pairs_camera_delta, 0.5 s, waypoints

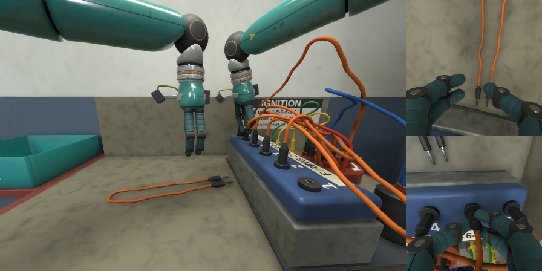R 144 -22 447, 22 91 35, -9 -34 94, 2, tips 0 -12 143, 12 9 147, -12 6 146. L -28 27 331, -1 97 23, -27 -22 94, 24, tips 0 21 145, 12 -20 146, -12 -20 146. Base. Head -4 13. Camera 1071, 0 -97 -23

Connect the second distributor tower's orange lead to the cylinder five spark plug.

R: position x=+0 y=+0 z=+0 rotation rx=+0.0 ry=+0.0 rz=+0.0 grip=+31 thumb thumb_x=+0 thumb_y=-14 thumb_z=+3 index index_x=+0 index_y=+13 index_z=+0 middle middle_x=+0 middle_y=+21 middle_z=+1 | L: position x=+0 y=+0 z=+0 grip=+1 thumb thumb_x=+0 thumb_y=+0 thumb_z=+0 index index_x=+0 index_y=+0 index_z=+0 middle middle_x=+0 middle_y=+0 middle_z=+0 | base forward=+0 left=+0 turn_left=+0.0
